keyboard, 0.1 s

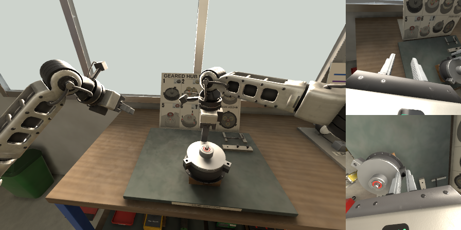R 113 317 387, 0 100 0, 18 0 98, 14. L -169 227 425, 34 71 62, 88 0 -48, 44. Base. Camera 442, 0 51 86, 100 0 0

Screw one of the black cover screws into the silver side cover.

R> q12
